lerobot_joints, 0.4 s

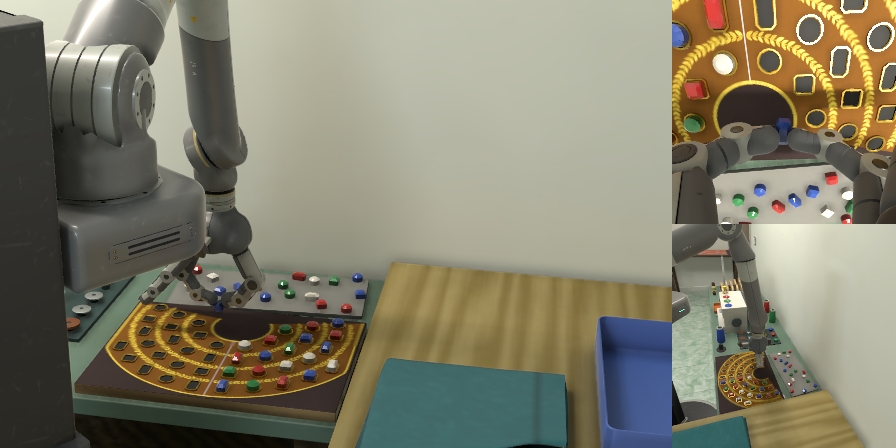R joints -36 57 -1 113 2 12 -94, 433 265 65, 0 1 -100, -52 85 0, 6, tips 0 -16 158, 30 118 163, 0 13 160, -30 118 163. Torso joints 898. Base. Camera -590 -1088 892, 64 67 -37, 73 -68 2
{"j1.pos": -36.1, "j2.pos": 57.0, "j3.pos": -0.9, "j4.pos": 112.7, "j5.pos": 2.2, "j6.pos": 11.7, "j7.pos": -93.6, "grip.pos": 4, "thumb_x.pos": 0.0, "thumb_y.pos": -16.5, "thumb_z.pos": 158.0, "index_x.pos": 30.3, "index_y.pos": 118.4, "index_z.pos": 162.6, "middle_x.pos": 0.0, "middle_y.pos": 13.2, "middle_z.pos": 160.1, "ring_x.pos": -30.3, "ring_y.pos": 117.8, "ring_z.pos": 163.0, "t1.pos": 898.0, "forward.pos": 0.0, "left.pos": 0.0, "turn_left.pos": 0.0}

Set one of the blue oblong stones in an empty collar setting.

{"j1.pos": -33.5, "j2.pos": 53.9, "j3.pos": 0.2, "j4.pos": 128.7, "j5.pos": 3.0, "j6.pos": -3.0, "j7.pos": -91.0, "grip.pos": 3, "thumb_x.pos": 0.0, "thumb_y.pos": -15.4, "thumb_z.pos": 157.8, "index_x.pos": 30.3, "index_y.pos": 120.9, "index_z.pos": 160.3, "middle_x.pos": 0.0, "middle_y.pos": 11.5, "middle_z.pos": 159.6, "ring_x.pos": -30.3, "ring_y.pos": 120.2, "ring_z.pos": 160.2, "t1.pos": 897.9, "forward.pos": 0.1, "left.pos": 0.0, "turn_left.pos": 0.0}
